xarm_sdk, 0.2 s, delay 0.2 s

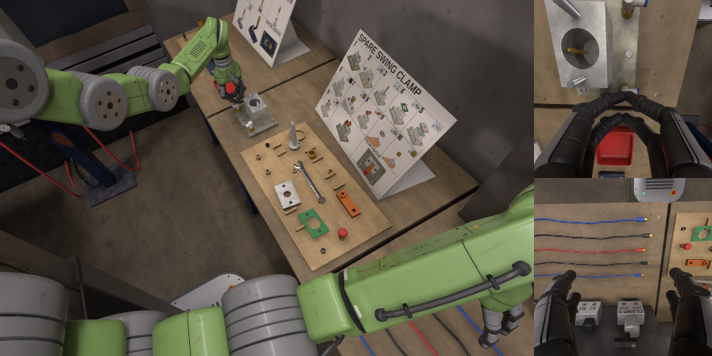R 560 -321 269, 0 0 -100, 0 100 0, 126, tips 18 -74 147, 18 74 147, -18 74 147, -18 -74 147. L 501 548 59, 1 0 -100, -100 1 -1, 0, tips 18 9 147, 18 -3 145, -18 -6 147, -18 5 147. Base. Camera 300 -316 817, 15 53 -83, 88 -46 -14
right.set_servo_cartesian([560.0, -321.2, 269.4, 179.9, -0.1, -180.0])
right.set_gripper_position(850)
right.move_thumb(18.4, -73.8, 146.7)
right.move_index(18.4, 73.7, 146.7)
right.move_middle(-18.4, 73.7, 146.7)
right.move_ring(-18.4, -73.7, 146.7)
left.set_servo_cartesian([500.7, 548.1, 59.3, -179.6, -0.1, -90.3])
left.set_gripper_position(0)
left.move_thumb(18.3, 8.6, 146.6)
left.move_index(18.4, -3.3, 145.3)
left.move_middle(-18.4, -6.3, 146.8)
left.move_ring(-18.4, 4.9, 147.0)
base.move(0.0, 0.0, 0.0)

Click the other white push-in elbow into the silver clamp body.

right.set_servo_cartesian([561.4, -319.2, 269.5, 180.1, -0.2, -180.0])
left.set_servo_cartesian([498.1, 548.2, 64.0, -180.1, 0.1, -90.3])
left.move_thumb(18.4, -6.1, 140.0)
left.move_index(18.4, 15.5, 135.8)
left.move_middle(-18.4, 15.5, 135.2)
left.move_ring(-18.4, -15.9, 135.3)
base.move(0.0, 0.2, 0.0)
